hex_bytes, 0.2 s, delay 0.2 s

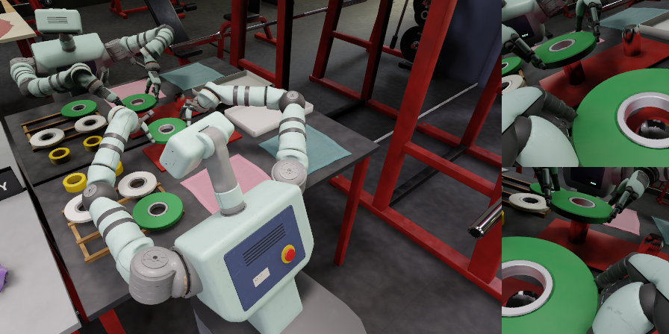R -278 724 1163, -43 87 -24, -48 1 88, 55, tips 5 -6 104, 9 87 104, 5 36 58. L -388 725 1097, 41 87 26, 54 0 -84, 56, tips 5 6 104, 9 -88 103, 6 -37 57. Base. Camera 840, -1 63 78, 100 1 0

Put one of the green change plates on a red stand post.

8017D58268008008007F48008008008008008008008008007DA8268108008008007FD800800800800800800800800800800800800
